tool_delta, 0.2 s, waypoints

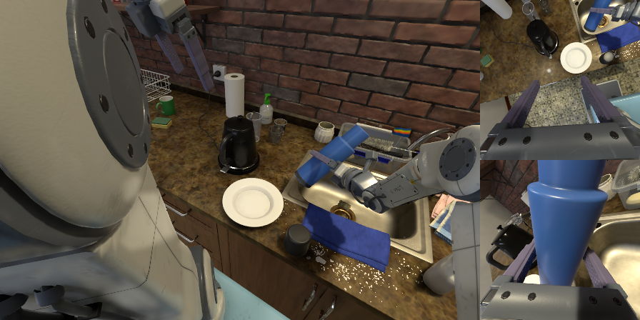R 286 472 560, -26 28 92, 76 65 2, 73. L -92 132 410, 19 91 36, 72 12 -68, 80. Camera 621, 0 65 76, 100 0 0

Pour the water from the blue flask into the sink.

R482503484502498528490 L507505520497499513500
